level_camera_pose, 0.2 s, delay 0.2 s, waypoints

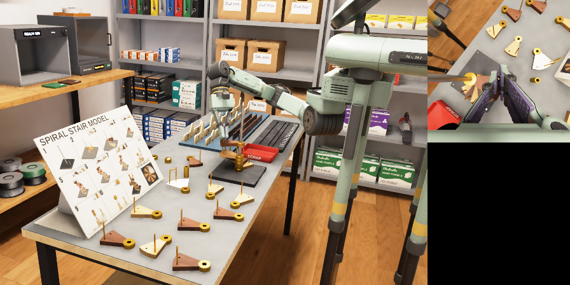R 56 437 1308, 12 87 -49, -98 1 -22, 3. Base. Camera 604, 1 34 94, 100 -4 0
R514609577512587451402501478003 B500500500

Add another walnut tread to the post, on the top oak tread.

R514617577512587451403501478000
